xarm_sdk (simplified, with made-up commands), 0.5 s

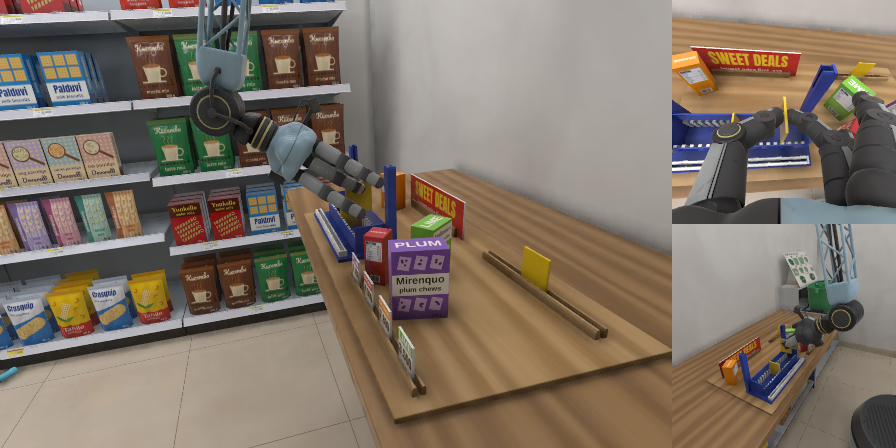R 668 179 936, 76 -33 -56, -36 -93 6, 0, tips 0 -11 175, 30 97 176, 0 10 177, -30 95 177. Camera 303 -426 1126, 44 83 -36, 87 -49 -7
arm.set_servo_cartesian([668.4, 179.4, 936.1, 174.1, -55.6, -16.6])
arm.set_gripper_position(0)
arm.move_thumb(0.0, -10.5, 174.9)
arm.move_index(30.3, 96.9, 175.9)
arm.move_middle(0.0, 10.2, 177.1)
arm.move_ring(-30.3, 94.6, 176.6)

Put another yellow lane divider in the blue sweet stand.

arm.set_servo_cartesian([673.1, 181.4, 925.0, 172.3, -55.9, -15.5])
arm.move_thumb(0.0, 8.1, 165.2)
arm.move_index(30.3, 96.6, 176.0)
arm.move_middle(0.0, -18.4, 161.1)
arm.move_ring(-30.3, 94.3, 176.7)
